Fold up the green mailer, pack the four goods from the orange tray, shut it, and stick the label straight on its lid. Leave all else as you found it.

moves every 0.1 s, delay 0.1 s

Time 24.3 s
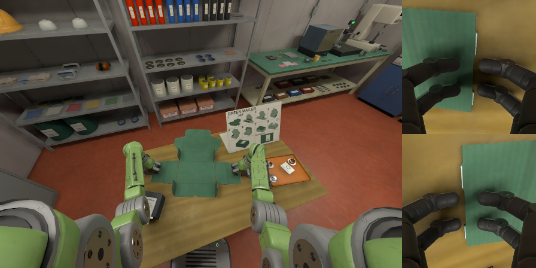C549 R560707344483598500402483502019t518482631i518517631m482517631r482482630e556633269 L424707347517598500402517502020t518518630i518482630m482482630r482518631e439640274

R492501498 L508501499
R493501499 L507501499
R495501499 L505501499
Rr500501500 L505501499r500498499
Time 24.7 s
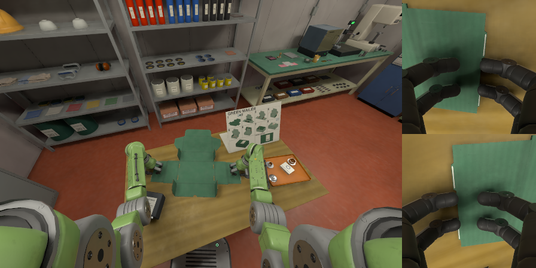C549 R558707345483599501401483502021t518480631i518517631m482517631r482480631e555633269 L426707347517599500401517502022t518520631i518482630m482482630r482520631e440640274

R496500498 L504499499r500497499
R497498498r500503500 L503497499t500497499
R498496498t500504499r500504499 L502495499t500495499r500495499
R500493498 L501493499
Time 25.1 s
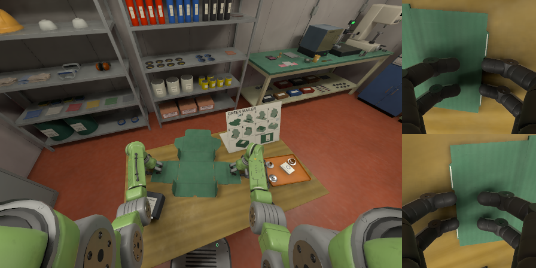C549 R558706344483599500401483502022t518479632i518517631m482517631r482479632e555633268 L426706346517599500401517502023t518521632i518482630m482482630r482521632e440640273

R500491499t500505498r500505498 L501491499t500494498r500494498
R498490499t500505498r500505498 L502490499
R495489498t500505498r500505498 L505489499t500495498r500495498
R491488499t500505497r500505497 L509488499
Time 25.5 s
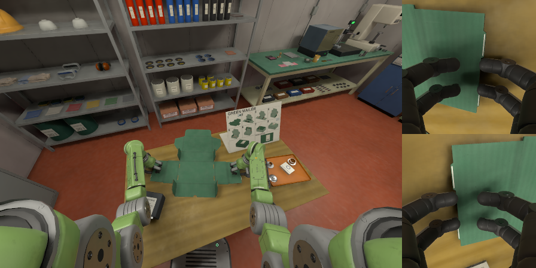C549 R558702344483599501401483502021t518480632i518517631m482517631r482480632e555632268 L426702346517599500401517502021t518519631i518482630m482482630r482519631e440640273

R487484499 L513485499
R483481499t500506497r500506497 L517481499
R477480499500500501500t500507497r500507497 L523480499t500494498r500494497
R472482499t500507498 L528482499
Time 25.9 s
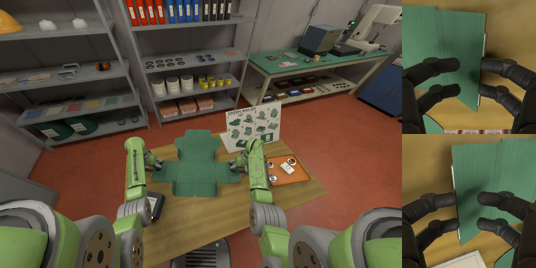C549 R553694345484599501401484502021t518481630i518517631m482517631r482481630e553631268 L431693347516599500401516502021t518519630i518482630m482482630r482519630e442638273

R467487499t500503499i500499499m500499499r500503499 L532488499t500494499r500494498
R467494499t500501501i500496498m500496498r500502500 L533494499
R474501498t500500501i500493497m500493497r500503500 L526501499r500499501
R483509498t500500502i500495498m500495498r500502501 L517509499t500502503r500501502
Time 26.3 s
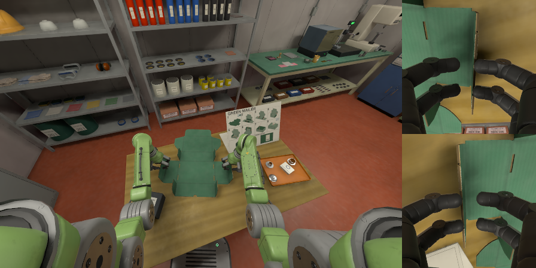C549 R542689345484599501401483502012t518486627i518514629m482514629r482486627e550630268 L443689347517599500401517503014t518512627i518482630m482482630r482512627e446638272

R493520498i500498500m500499500r500500502 L508519499t500504504r500504503
R500530498i500502501m500502501 L501529499t500507506r500505503
R502537498t500496504i500503501m500503501r500493507 L498532501t500506504
R501529500t500496502i500506502m500505502r500493504 L500529500t500504502r500503501
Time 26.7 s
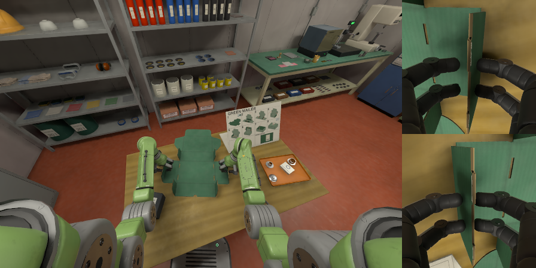C549 R540699345483599500401483502012t518485629i518513629m482514629r482486629e550633267 L444699347517598499402517502019t518517631i518482630m482482630r482517630e446640271

R499521498r500494504 L502521498
R497512497t500498501i500503501 L503512497
R494505498r500498501 L506505498
R492503498 L508502498
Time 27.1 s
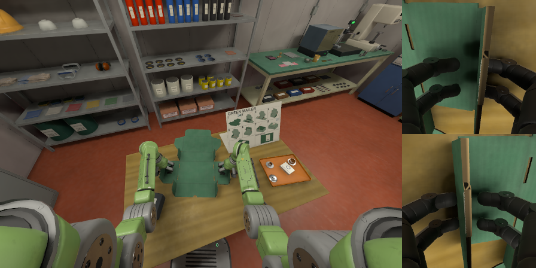C549 R540705345483599501401483502022t518479631i518518630m482517631r482479632e550635268 L445705347517599500402517502023t518520632i518482630m482482630r482520631e446641270

R493500498r500501499 L507500498t500498499
R494498498t500505500r500503499 L505498498r500496499
R495494498t500507499r500505498 L505495498t500495497r500494499
R495490498r500506498 L505490499t500494497r500493499
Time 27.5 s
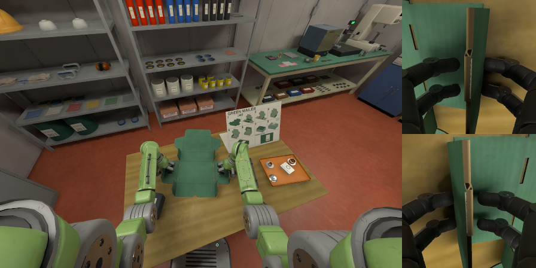C549 R539704344483599500401483502025t518476633i518518630m482517631r482476633e549634267 L445704346517599500401517502025t518523633i518482630m482482630r482523632e447641270

R494485498t500510497r500507497 L507485499t500492496r500492498
R491482498r500508497 L509482499t500491496r500491498
R487479499t500511496r500509496e497491501 L513480498r500490497e501499501
R484479499t500512495r500509496 L517480498t500490495e504501501
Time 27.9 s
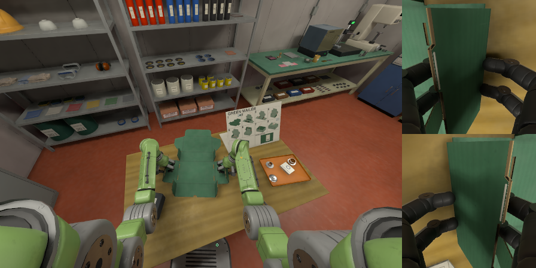C549 R537697345484599501401484502024t518478633i518518630m482517631r482479632e549632267 L447697346516599500401516502024t518522632i518482630m482482630r482521632e447640270

R478479499t500512495r500509496e497497501 L522480499t500490495r500490497e505498501
R473481499e494496502 L526483499t500491496e504499501
R470486499t500509498 L529487498
R472492499r500503501 L528492498t500495499i500501500m500501500r500496501
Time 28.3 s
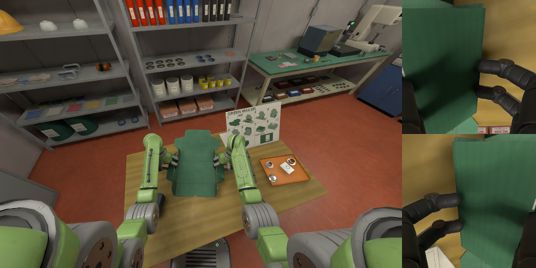C549 R528688346483599501401483502019t518484628i518519631m482519631r482485628e547630269 L456688347516599501401516502019t518515628i518481630m482481630r482515628e449640271

R480498499t500505500r500501502 L521497499t500496500r500497502
R490501499r500500502 L510500499t500498500i500503500r500499502
R504495498t500503501i500497500r500499503 L496495499t500499500m500503500r500500502
R515487498t500502501r500498503 L485487499t500500501r500501502
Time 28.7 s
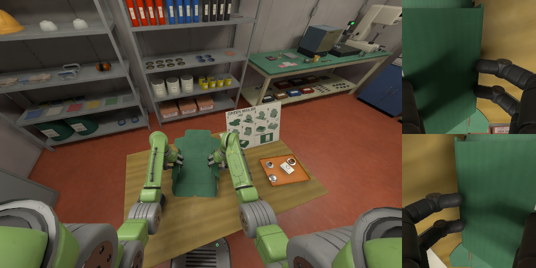C549 R524685345483599501401483502016t518487629i518519631m482519631r482486630e546629269 L460685347517599500401517502016t518513628i518482631m482482630r482514630e450639271

R523477499t500500501m500498500r500497502 L477476500t500503502
R527470498t500498501m500499500r500497500 L473470499t500504502i500500501m500499500r500501501
R527470497i500501500 L473471498t500504501i500499500m500499500r500502500
R524475497t500496500i500501500 L476475498r500503500
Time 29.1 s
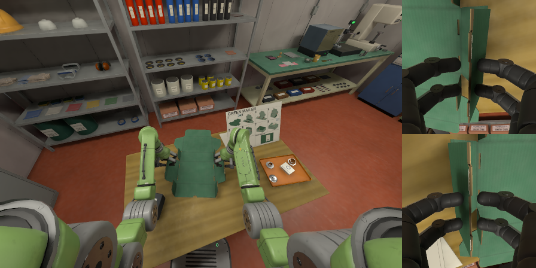C549 R535675344482598501402482502015t518486630i518517631m482517631r482483631e549625267 L450675346518598500402518502018t518517630i518483631m482482630r482516631e447635272

R515485498t500496500m500501500 L485485499t500501500
hold
hold
R500500500
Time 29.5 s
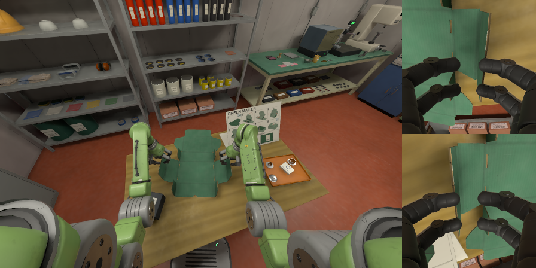C549 R538671344483598501402483502020t518482631i518518631m482518631r482482631e550624268 L446671346518598500402518502020t518518630i518482631m482482631r482518631e446632273

hold
Lt500506506i500494506m500493506r500506505
Lt500520515i500477516m500476516r500523515
L500499499t500540517i500457517m500457517r500543517
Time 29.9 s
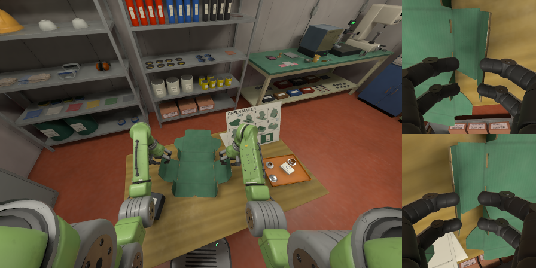C549 R538671344483598501402483502020t518482631i518518631m482518631r482482631e549624268 L446671346517598500402517502034t519525638i518475638m482475638r482525638e446632273

Lt500546510i500452509m500452509r500548509
Lt500534502
Lt500518498i500483498r500517498
Lr500506499
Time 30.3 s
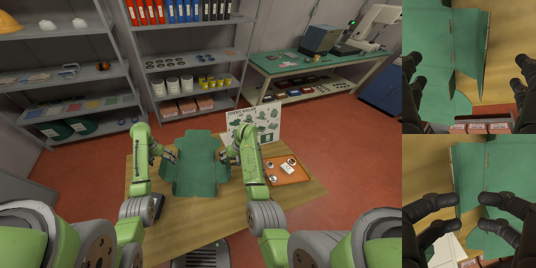C549 R538671344483598501402483502020t518482631i518518631m482518631r482482631e549624268 L446671346517598500402517502126t519571648i518428647m482428647r482572647e446632273

hold
Rr500499500
Rt500493506i500506506m500506506r500493506 Lm500499500
Rt500479514i500523515m500523515r500476515
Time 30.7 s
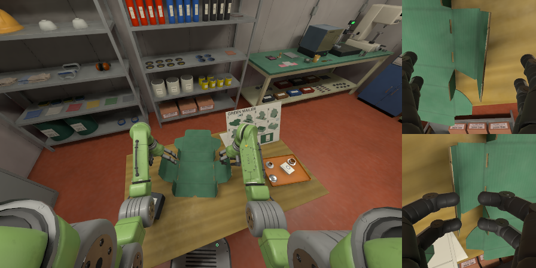C549 R538671344483598501402483502022t518481632i518519632m482519632r482481632e549624268 L446671346517598500402517502126t519574647i518426647m482427647r482574647e446632273

Rt500459517i500543517m500543517r500457517
Rt500455510i500548509m500548509r500452509
Rt500466502
Rt500482498i500517498m500517498
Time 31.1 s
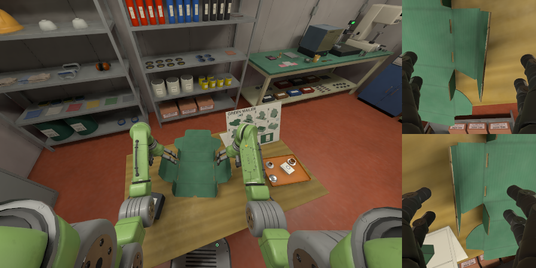C549 R538671344483598501402483502119t519433648i518568648m482568648r482431648e549624268 L446671346517598500402517502126t519574647i518426647m482426647r482574647e446632273

hold
Ri500502499
R499499499500499500500t500505500i500497500m500497500r500502500 L501499498t500497500i500503500m500503500r500497500
R494497499501495498500t500511500i500492500m500491500r500508500 L502499496500499501500t500492500i500508500m500509500r500492500
R487495499501489496500t500512500i500489500m500488500r500511500 L503498492500499503500t500489500i500511500m500511500r500489500
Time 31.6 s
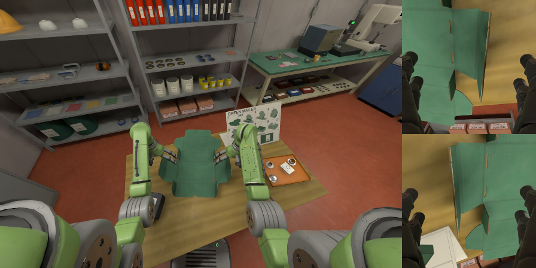C549 R537671344484599501401484499123t519432647i518570647m482570647r482430647e549623268 L446671346517599500401517502124t519570647i518430647m482430647r482570647e446632273

R478494499502482494500t500510499i500489499m500490499r500510499 L505497487500500504500t500490499i500510499m500510499r500489499
R471492499502477492500t500501501i500496501m500497501r500504501 L507496484500501505500t500492499i500510499m500510499r500490499
R469493498502474492500t500513502i500477502m500478502r500523502 L507496483500500505500t500494500i500510500m500511500r500489500
R469495499502473494500t500497500i500498500m500498500r500502500 L507496483500500505500t500495500i500511500m500512500r500488500
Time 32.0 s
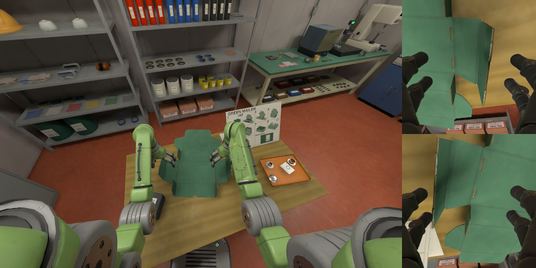C549 R527669344494600499405494469101t519441648i518558648m482559648r482442648e544620270 L448670340510599500401510502099t519558646i518443647m482444647r482556646e449633267

R469499499502473496500t500499498 L507497483500500505500t500494500i500512500m500512500r500488500
R469501499502473498500t500499499i500500499m500500499r500500499 L508499483500500504500t500493500i500511500m500512500r500488500
R470503499502473499500t500516501i500478499m500477499r500523499 L509501483499500504500t500492500i500512500m500512500r500488500
R471505500501473500500t500501500i500503499m500503499r500497499 L509502483499500504500t500492500i500512500m500512500r500488500
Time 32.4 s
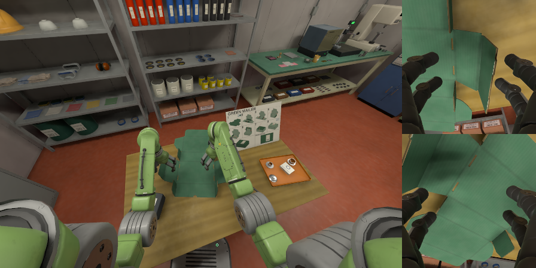C549 R514669344499600501424499434088t519445648i518549648m482550648r482451648e539619272 L451670333504600500400504502078t519550647i518457647m482458647r482542647e451633261

R471507500501473501500t500496499e490495506 L509504484500500503500t500491500i500512500m500512500r500488500
R471507499501473501500 L509507485500500502500t500491500i500512500m500512500r500488500
R471506499501472501500 L510509486t500491500i500512500m500512500r500488500
R471508499501472501500 L509510487t500488500i500507500m500505500r500495500
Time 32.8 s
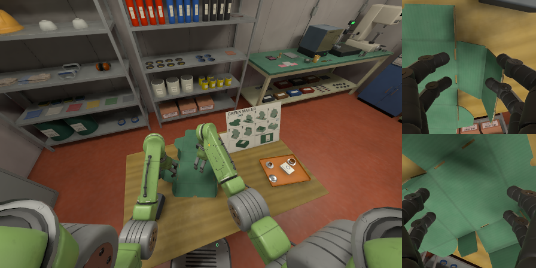C549 R502672345498600501456500410100t519442647i518558647m482558647r482442647e535617274 L455673328500600500400500502052t519539647i518471647m482472647r482528647e451635255

R471511500501473501500 L509510488t500488500i500506500m500505500r500495500
R472516500501474501500 L509511489t500488500i500504500m500503500r500497500
R478529500500479501500 L509511489t500497499i500507498m500507498r500493498
R485540499500485501500 L509511489t500487496i500523492m500523492r500477492
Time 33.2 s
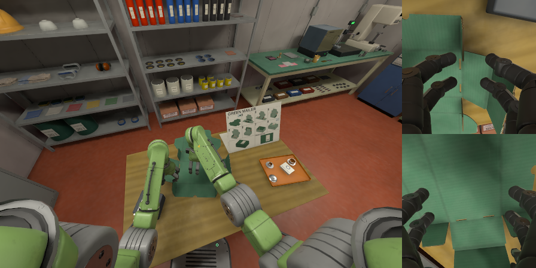C549 R491680345498600500491500400101t519442647i518558647m482559647r482442647e530618278 L459677323500600500400500502032t519526647i518478647m482477646r482523646e452638250

R493540499 L508509491t500497500i500500501m500500501r500500501
R498531499501498501500 L506506493t500491498i500509497m500509497r500491497
R501517499 L503503496t500503502i500488503m500489503r500511503
Li500492502m500492502r500508502
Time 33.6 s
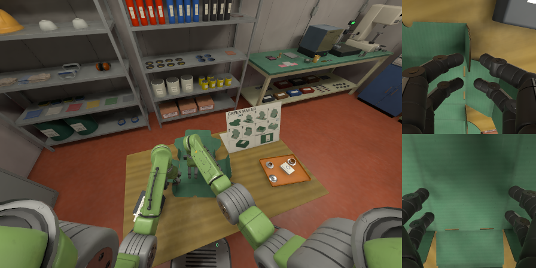C549 R488693345497600500498499400101t519442647i518558647m482559647r482442647e528622278 L461680320500600500400500502016t519519645i518487644m482487644r482513644e451639247

hold
Li500496501
L501499499500500501500
hold
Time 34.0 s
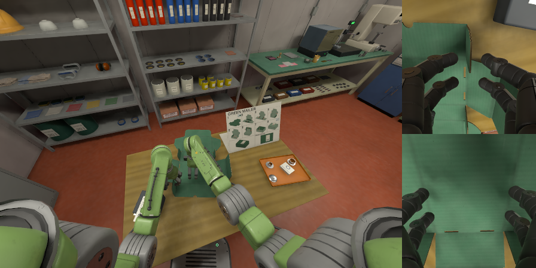C549 R489693345497600500498500400101t519442647i518558647m482559647r482442647e529623278 L461680320500600500400500502029t519523646i518478647m482478647r482522647e452639247

hold
hold
R501499499
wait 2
R501506499e500507500 L500503499e500506501
R500514499 L500508499
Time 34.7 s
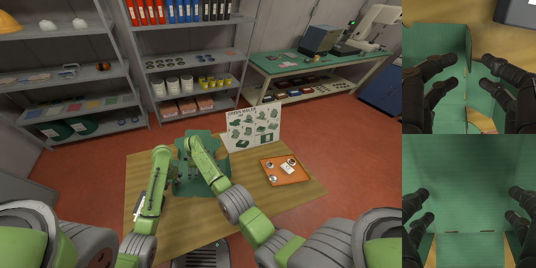C549 R489693345497600500498500400101t519442647i518558647m482559647r482442647e529623278 L461680320500600500400500502029t519523647i518478647m482478647r482522647e452639247

R500521499 L500513499
R499522500 L500514500
R500522499 L499517500500500499500
R500517499 L499517500
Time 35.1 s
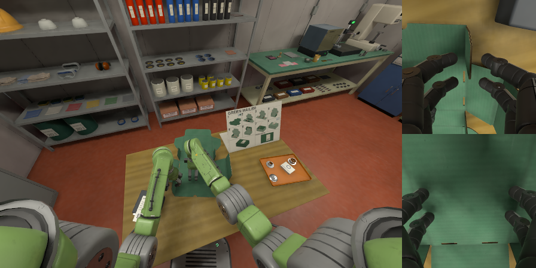C549 R488701345497600500498500400101t519442647i518559646m482559647r482442647e528625279 L461685321500600500400500502029t519523647i518478647m482478647r482522647e451641246

R501512499t500499500 L500514499
R501515497 L500510499501501500500
Rt499497500m500499500 L500506501
Ri500496502 L499503501500500500500
